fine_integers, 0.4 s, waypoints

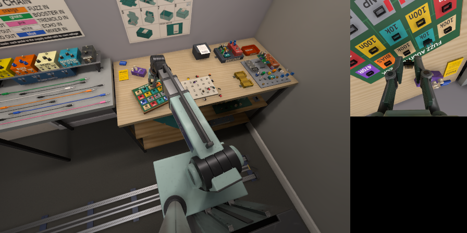R 713 133 88, 27 24 -93, 12 95 28, 20. Base. Camera 18 152 790, 47 -13 -87, -27 -96 0
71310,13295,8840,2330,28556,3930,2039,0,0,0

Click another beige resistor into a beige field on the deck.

69711,21827,7883,-1708,26955,1921,33,0,0,0
